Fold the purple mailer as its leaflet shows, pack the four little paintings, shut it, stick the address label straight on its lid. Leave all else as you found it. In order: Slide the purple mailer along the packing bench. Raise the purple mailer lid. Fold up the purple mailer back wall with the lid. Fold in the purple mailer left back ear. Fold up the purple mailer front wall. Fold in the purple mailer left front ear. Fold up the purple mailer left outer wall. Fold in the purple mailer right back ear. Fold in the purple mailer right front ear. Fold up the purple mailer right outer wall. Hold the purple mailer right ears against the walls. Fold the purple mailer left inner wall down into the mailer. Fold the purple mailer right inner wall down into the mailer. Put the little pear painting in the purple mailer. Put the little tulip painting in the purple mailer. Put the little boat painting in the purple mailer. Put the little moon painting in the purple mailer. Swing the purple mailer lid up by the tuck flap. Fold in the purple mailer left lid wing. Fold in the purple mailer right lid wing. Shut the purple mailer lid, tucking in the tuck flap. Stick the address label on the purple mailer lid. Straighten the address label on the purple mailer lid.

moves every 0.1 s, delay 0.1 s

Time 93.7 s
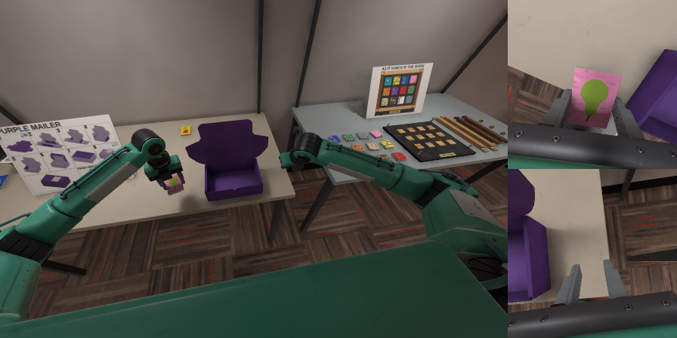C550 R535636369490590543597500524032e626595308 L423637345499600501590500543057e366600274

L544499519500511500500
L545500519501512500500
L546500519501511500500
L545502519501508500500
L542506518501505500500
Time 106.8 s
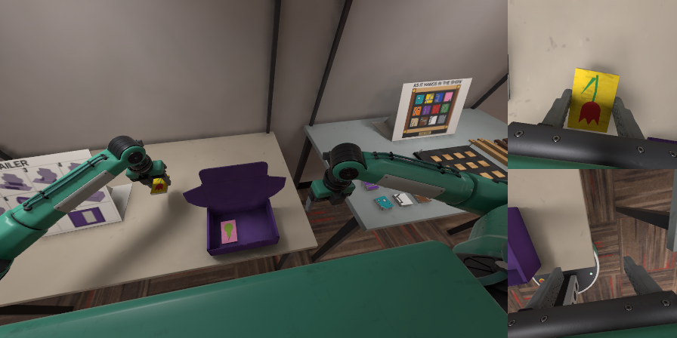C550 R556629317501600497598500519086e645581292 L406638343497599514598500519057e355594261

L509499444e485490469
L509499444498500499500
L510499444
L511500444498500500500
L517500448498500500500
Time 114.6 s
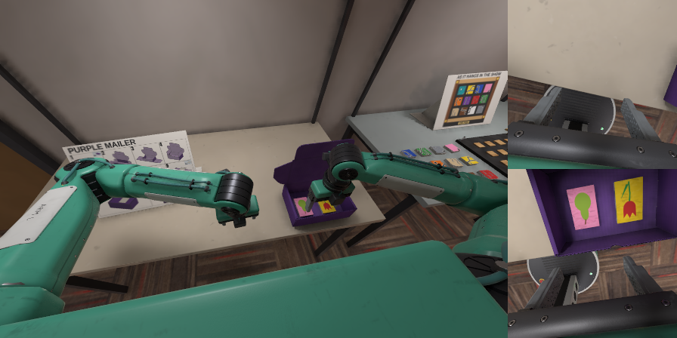C550 R556629317501600497598500519086e648582293 L487630306496599516597500523086e401583310

B488573500
B488574500
B488574501
B488575501
B488574500
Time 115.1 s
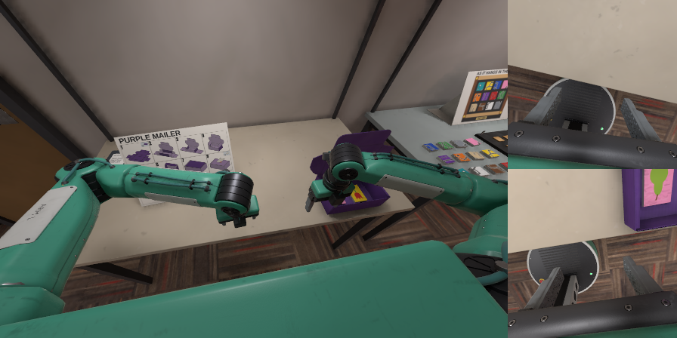C550 R556629317501600497598500519086e648582293 L487630306496599516597500523086e402583310

B488573500
B488572500
B488571500
B488569500
B489567501
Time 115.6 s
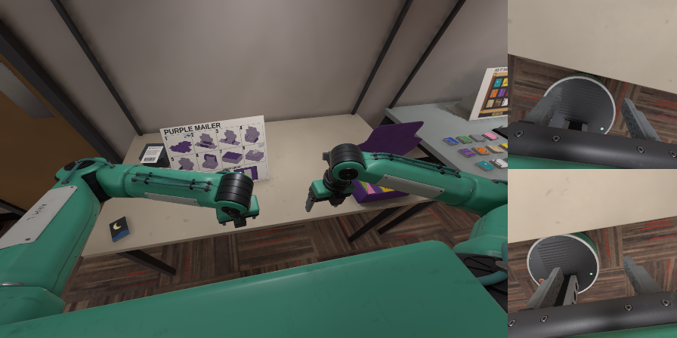C550 R556629317501600497598500519086e648582293 L487630306496599516597500523086e402583310

B489565501
B490562500
B490559500
B491556500
B491552500
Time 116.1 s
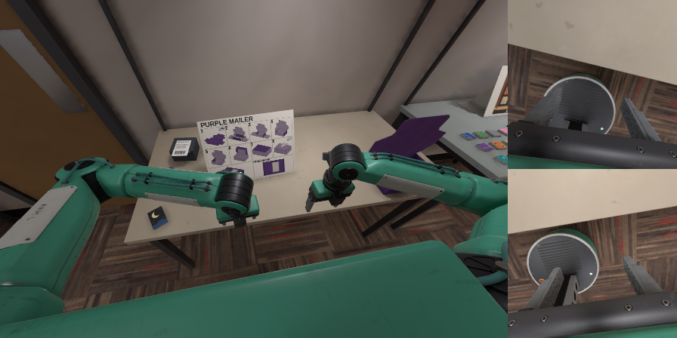C550 R556629317501600497598500519086e647582293 L488630306496599516597500523086e401583310

B492548500
B493544501
B494540501
B494535500
B495530500
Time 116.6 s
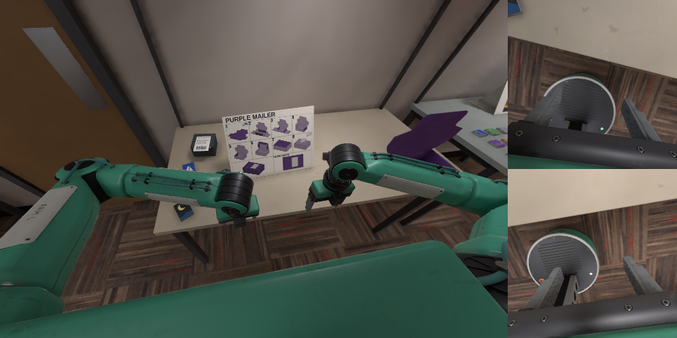C550 R556629317501600497598500519086e647582292 L488630306496599516597500523086e400583310

B495526500
B496522500
B497517500
B499511500
B499506500
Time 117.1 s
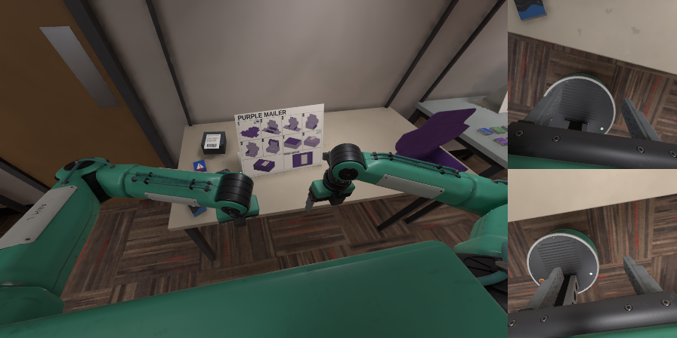C550 R556629317501600497598500519086e645582292 L488630307496599516597500523086e399583310

hold
hold
hold
hold
hold
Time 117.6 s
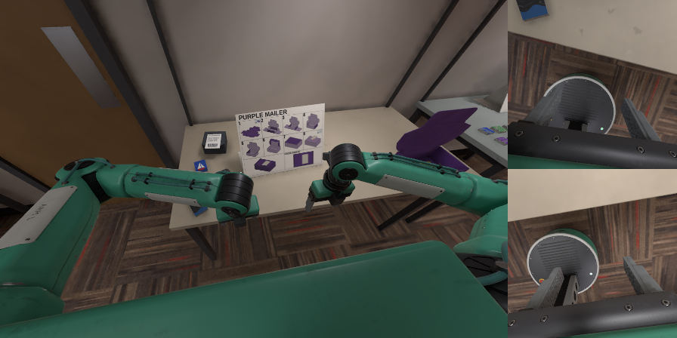C550 R556629317501600497598500519086e644582292 L487630306496599516597500523086e398583309

L487502517500499500500
L476506534500498500500
L470507542500498500500
L470507542501498500500
L471506541501498500500e477491489
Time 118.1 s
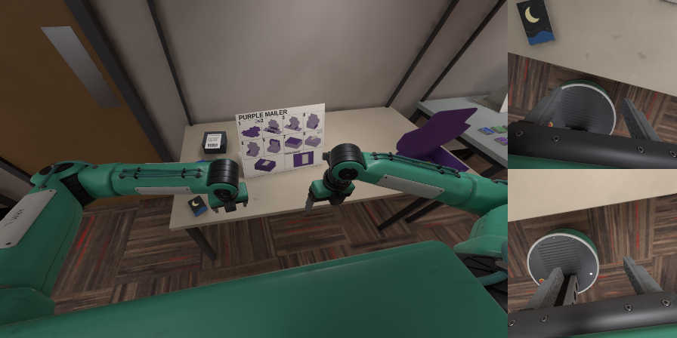C550 R556629317501600497598500519086e644582292 L478632321495599516597500525086e389581305

R496500499 L472506541500497500500
R478502502501498500500 L472506541
R457505506503495501500 L471508541501498499500
R446506508503494501500 L470508542501498499500
R445506508503494501500e451527539 L471507541501497500500e493496498
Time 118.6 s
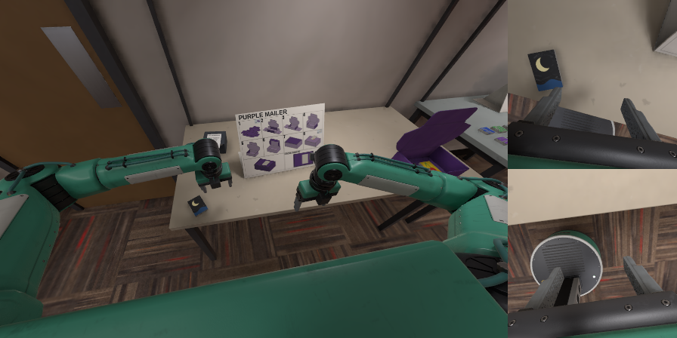C550 R544631318500600499597500523086e636589299 L462637343495599516596500529086e379579299

R446506507503494501500e453513540 L472506541
R447506507503494502500e453508536 L472506541501498500500
R447506508504494502500e452509531 L472506541501497500500
R447506507503494502500e452501530 L472506541
R447506507503494502500e452499527 L472506541501498500500
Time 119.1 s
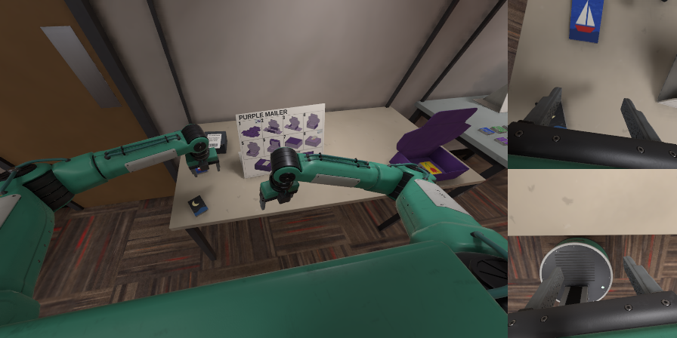C550 R515635323498600504594501534086e610598319 L447641366494599516594500534086e378577298

R447506508504494502500e451503521 L472506541501498500500
R447507507503494502500 L473506541501498500500
R447506508503494502500 L475505538501498500500
R448506508503494502500 L485503523
R448506507503494502500 L496500507
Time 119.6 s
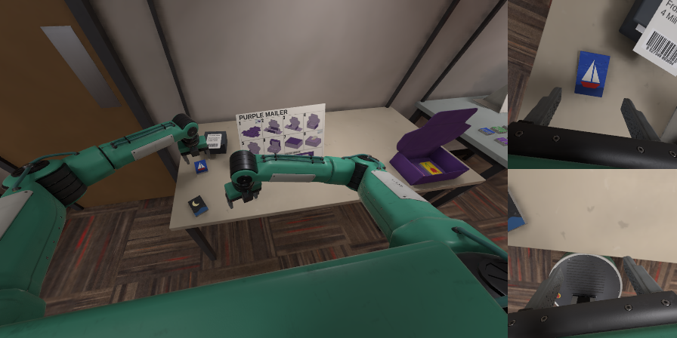C550 R486638327494599509589501545086e583600330 L432645387494599516593499537086e383578301

R447506507504494502500 L501498500
R447506508504494502500e453497505 L501498499
R448506508503494502500 L501499499500499500500
R448506508503494502500
R447506508503494502500
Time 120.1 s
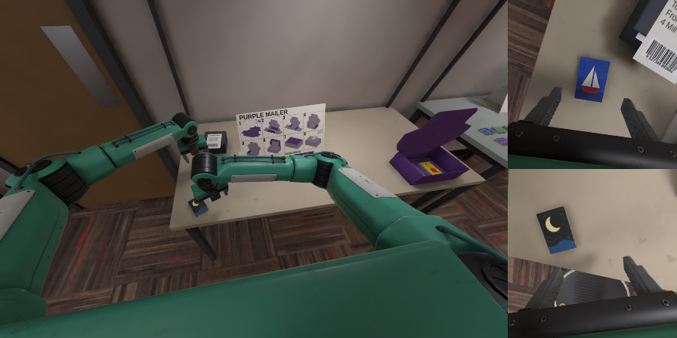C550 R457642331491599514584500554086e557599332 L432645388494598516593499538086e384578302

R451506508503494502500
R470503504
R491500501
hold
hold
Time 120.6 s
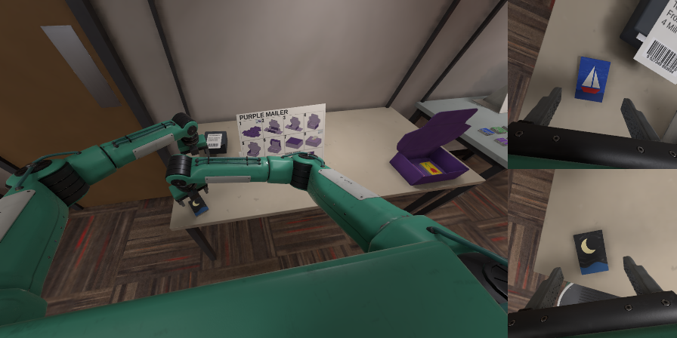C550 R441644333488598517580499560086e540598330 L432645388494598516593499538086e384578302

hold
hold
hold
L501498499
hold
hold
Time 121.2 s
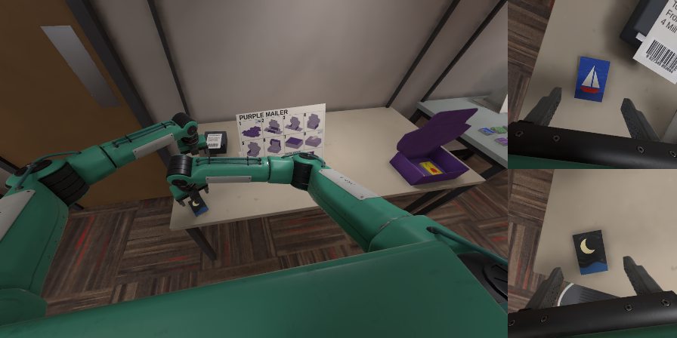C550 R441644333488598516580500560086e540599330 L432644388494598516593499538086e384578302

hold
R499511500 L500511501
R497523500 L498523503
R496529500e496509494 L497529504500501500500
R496528500501499500500 L497527504
R497526500 L499525503
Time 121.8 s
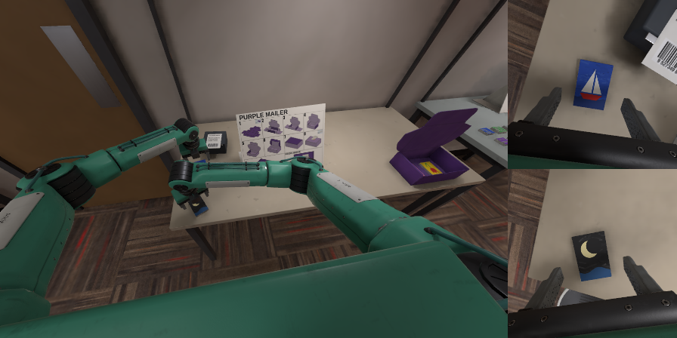C550 R439653333488598516580500560086e539602329 L431653389494599516593499537086e386582302

R499523501 L500523501e510509503
R500516501 L501516500
R501510499 L501510500
R501504499
L500500499
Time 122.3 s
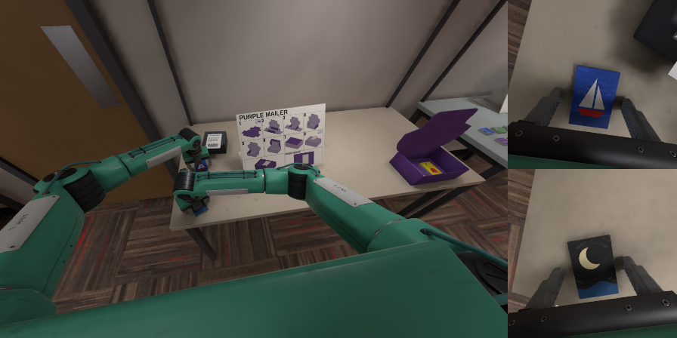C550 R438664334488598517580499560086e538606326 L430664390494599516593499537086e390586303

hold
R501499500500500500491 L500499499500500500491
hold
R501499499500500500491 L501499500500500500491
hold
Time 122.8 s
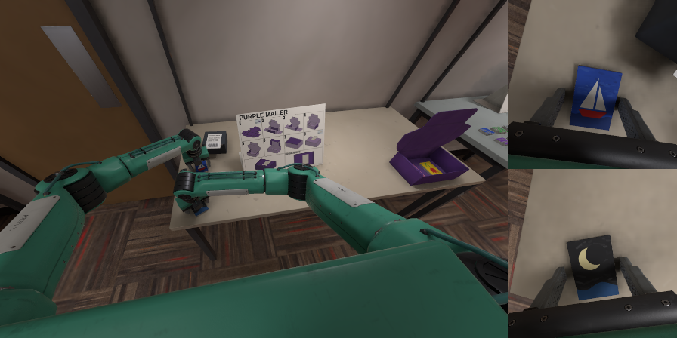C550 R438664334488598517580499560072e538606326 L430664390494599516593500537071e390586303

R501499499500500501491 L502499500501500500491
L501499499
R501499500500500500491 L501499499500500500491
hold
R501499499500500500491 L501499499500500500491
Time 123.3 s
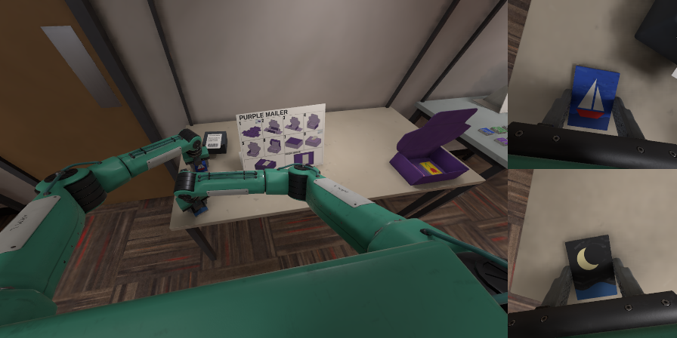C550 R438664334488598517580500561057e539606326 L430664391494598516593500537057e390586303

R501499499
R501498499 L501498499
R501493499 L501493499
R501486499 L501486499
R502477497 L501476497
R503469495 L502468495
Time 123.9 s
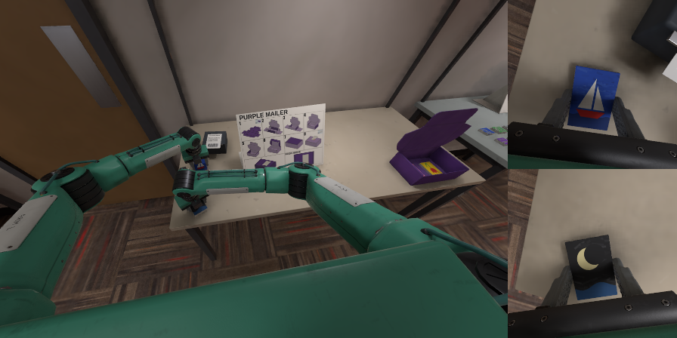C550 R438660334488598517580500560057e539605326 L430660390494598516593499537057e389585302

R504464495e501485509 L503464494
R505466495e501485509 L503466495
R504479497 L502479496
R502493499
R501499499
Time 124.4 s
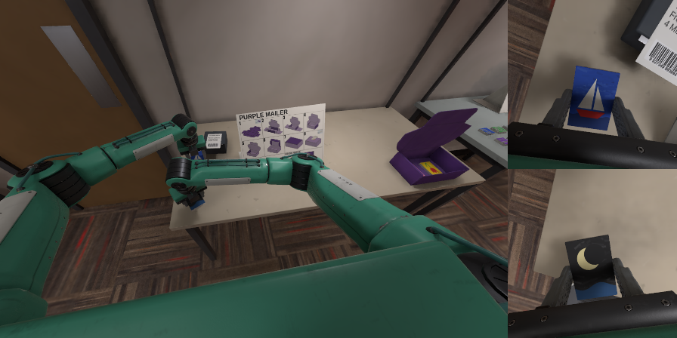C550 R440646332488598517580500560057e540599330 L431646388494598516593499537057e384578302

hold
hold
R501499499
L502498499
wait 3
R522494504500506500500 L498495480500502500500
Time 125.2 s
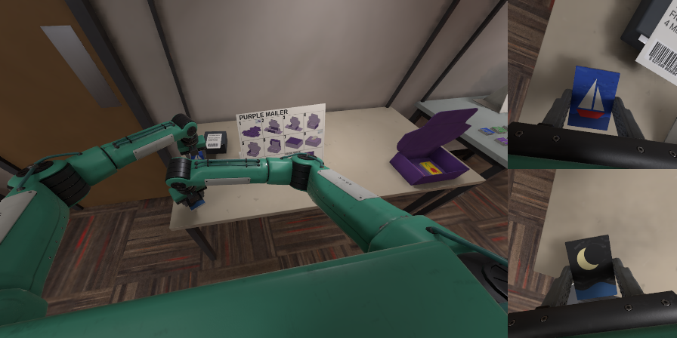C550 R440646332488598516580500560057e540599330 L431646388494598516593499537057e384578302

R544489509500511500500 L495491462500504500500e472493482
R553487511500513500500 L493489454500504500500e467493476
R553487511500513500500 L493488453500504500500e470494476
R552488512500512500500 L492489454499505500500
R552487512500513499500 L492489454499505500500
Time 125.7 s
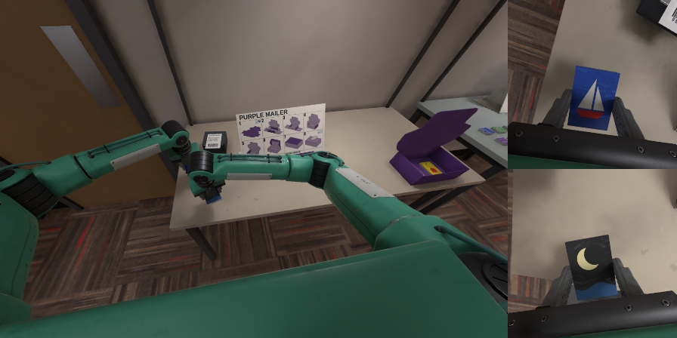C550 R459641337490598518589500546057e557599333 L429642371495598518595499531057e371576292

R552487512500513499500e544494499 L493489454499504500500
R553487512500513500500e545492498 L493489454499504500500
R553487511500513500500 L493489454499505500500
R548488510500512500500 L493490454500505500500
R530493506500507499500 L492489454500504500500
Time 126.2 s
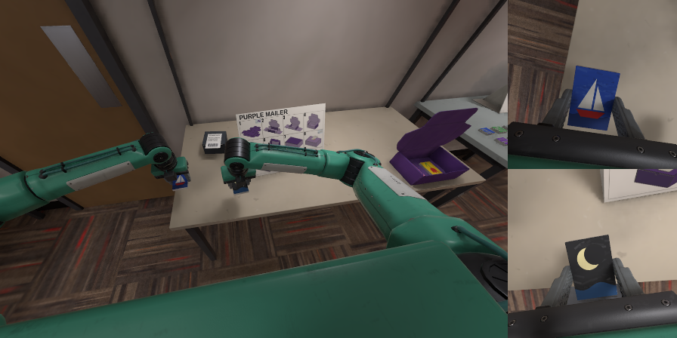C550 R487635344495598520597500523057e582597332 L424637347497598517597499523057e357573277

R511498502 L492490457499504500500
L495494473e490493484
L499498490
hold
R501499499 L501499500500500501500
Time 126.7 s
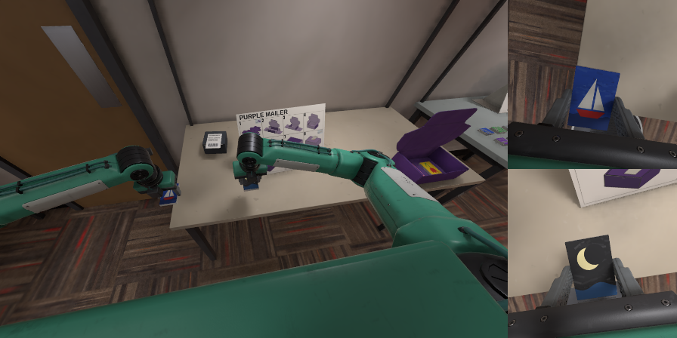C550 R495633346497598520598499517057e588596331 L422633331498598517598499517057e350570265

hold
hold
hold
hold
L500499499
L500499499
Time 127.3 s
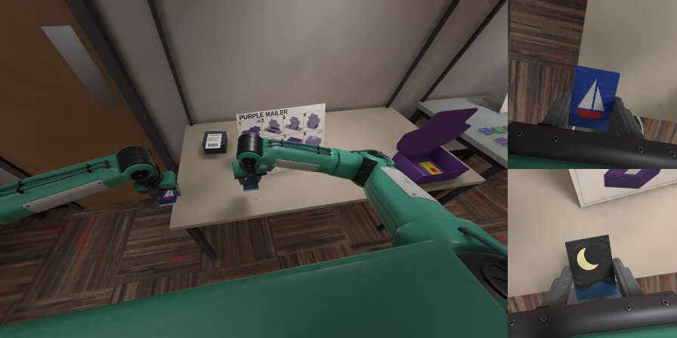C550 R495633346497598520598499517057e588596331 L422633331497598517598500517057e350570265

hold
hold
B500499500
B500496500
B500490500
B499485500
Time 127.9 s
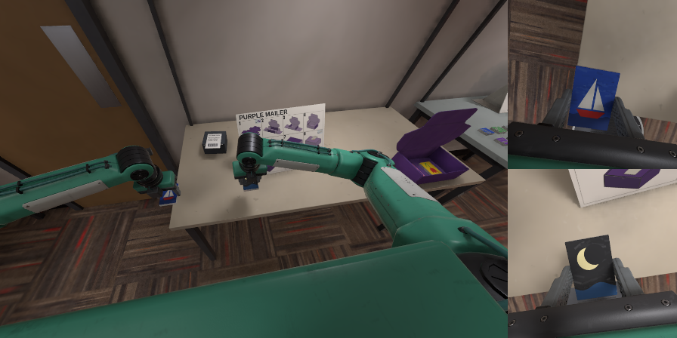C550 R495633346497598520598499517057e589596331 L422633331497598517598500517057e350570265

B499480500
B499475500
B499469500
B499465500
B499461499
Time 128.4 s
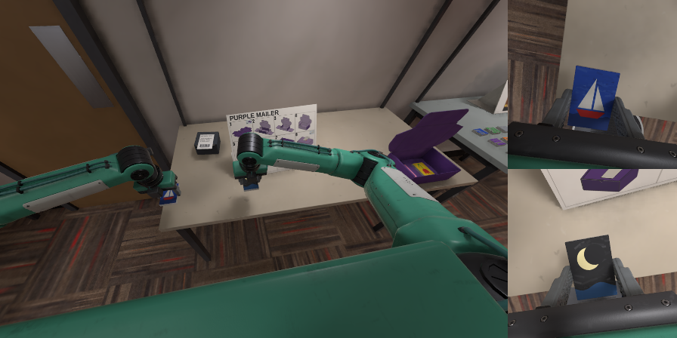C550 R495633346497598520598499517057e589596331 L422633331497598517598500517057e350570265

B499456499
B499451500
B499448500
B498445499
B498441499
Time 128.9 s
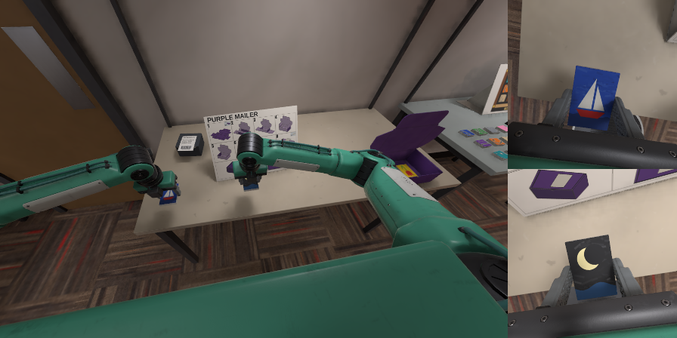C550 R495633346497598520598499517057e588596331 L422633331497598517598500517057e350570265

B498438500
B498435500
B498432499
B498430499
B498428500
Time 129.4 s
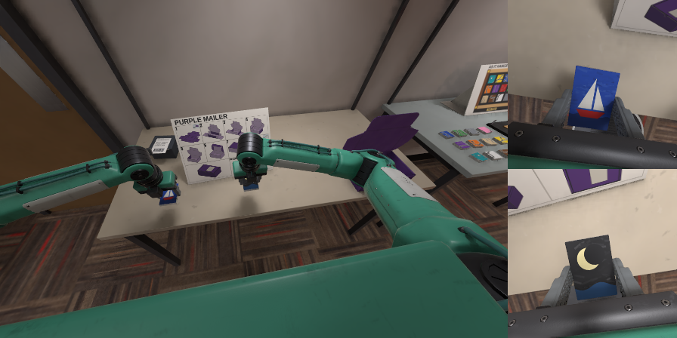C550 R495633346497598520598499517057e588596331 L421633331497598517598500517057e350570265

B498427500
B498426499
B497425499
B497424499
B498425499
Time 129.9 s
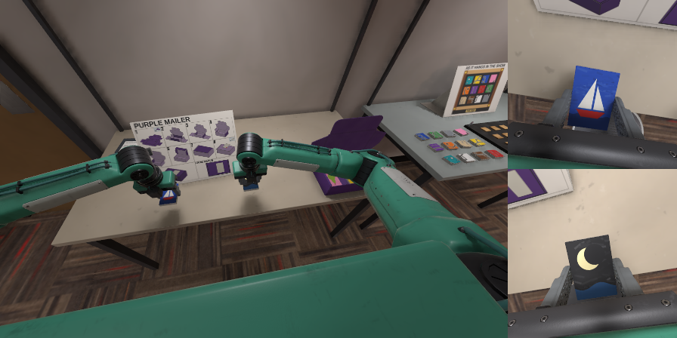C550 R495633346497598520598499517057e588596330 L421633331497598517598500517057e350570265

B498424500
B498426500
B498427499
B498428499
B498430500
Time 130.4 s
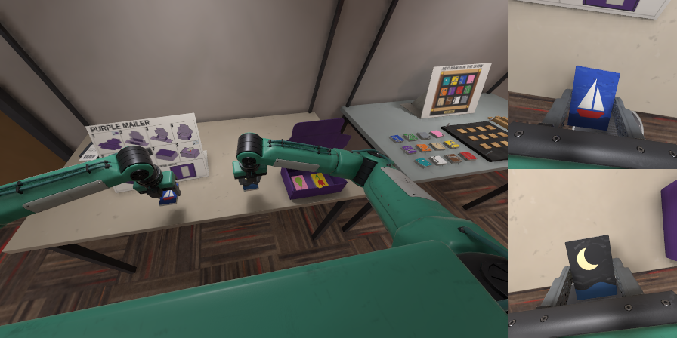C550 R494633346497598520598499517057e588596331 L421633331497598517598500517057e349570265

B498432500
B498435499
B498437499
B498441499
B498444500
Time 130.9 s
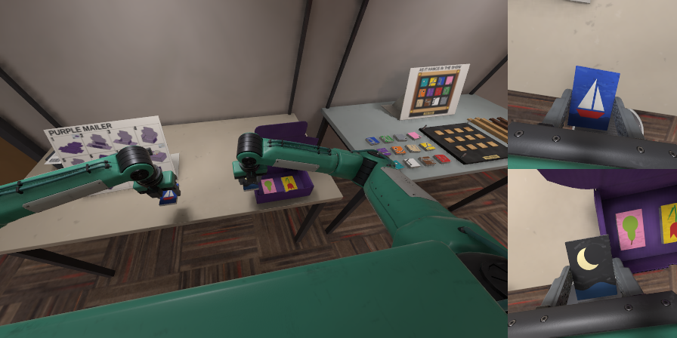C550 R494633346497598520598499517057e588596331 L421633331497598517598500517057e349570265

B498448500
B499451500
B499455499
B499460500
B499465500
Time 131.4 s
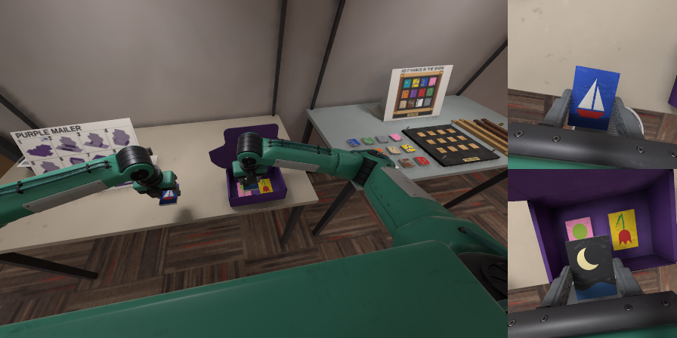C550 R494633346497598520598499517057e588596331 L421633331497598517598500517057e349570265

B499469500
B499474500
B499479500
B500484499
B500489500
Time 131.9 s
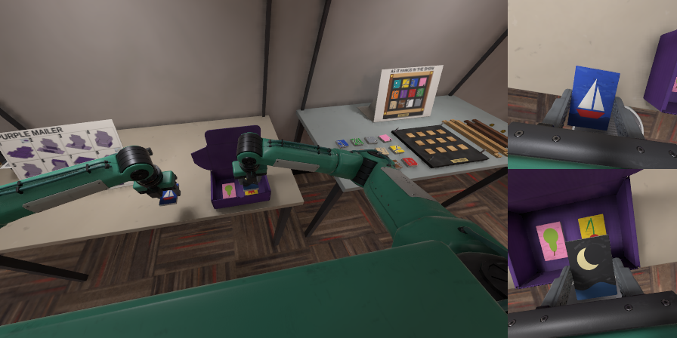C550 R494633346497598520598500517057e588596331 L421633331497598517598500517057e349570265

hold
hold
hold
hold
hold
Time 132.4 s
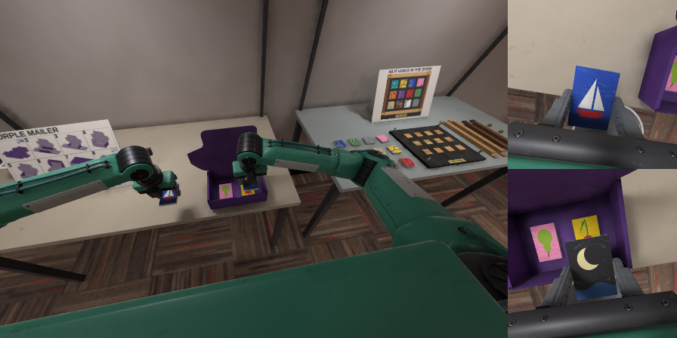C550 R495633346497598520598499517057e588596331 L421633331497598517598500517057e350570265

R501501502
R498509513
R495518524
R495527526500499501500
R496533521
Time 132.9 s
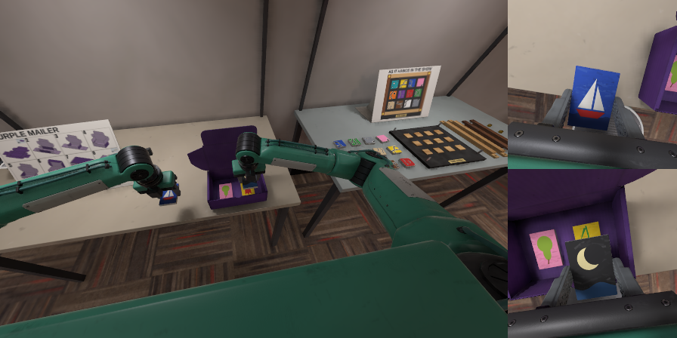C550 R493637352497598520598499517057e587597331 L421633331497598517598500517057e350570265

R499537511501499501500
R500537504
R501530500e500510494
R501521499
R501512499
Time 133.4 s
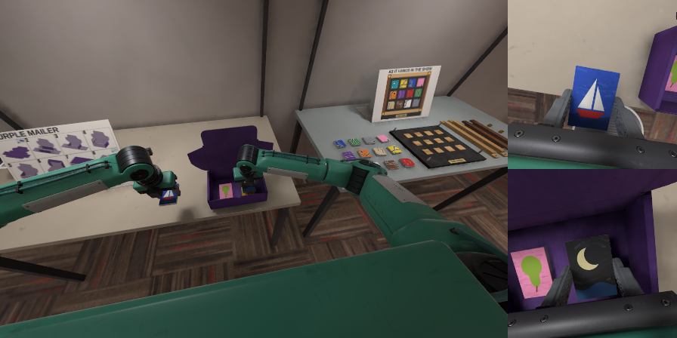C550 R492656357496598520598500519057e586603327 L421633331497598517598500517057e350570265

R501508499
hold
R501500499500500500514
hold
R500499499
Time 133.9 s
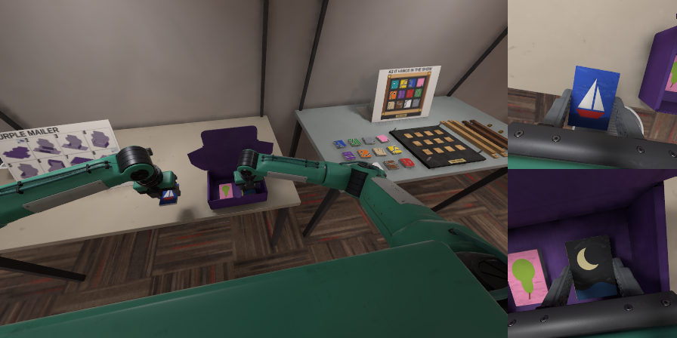C550 R492660358496598520598500519058e586605326 L421633331497598517598500517057e350570265

hold
R501497499
R501488499
R501478499
R501473499
